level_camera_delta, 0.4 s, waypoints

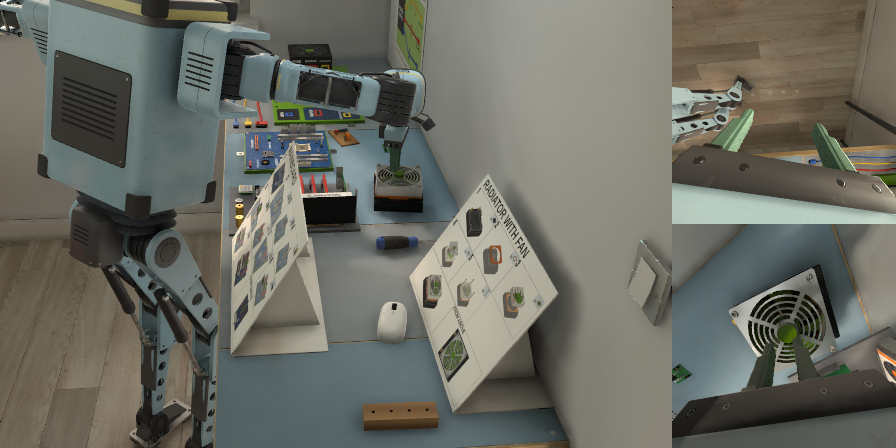R 174 928 1803, 0 100 0, -24 0 -97, 26. L -624 758 2076, -1 100 1, 20 -1 98, 82. Base. Camera 1021, 1 53 85, 100 -2 0

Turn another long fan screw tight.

R465502535500403501500 L500500500 B500500500
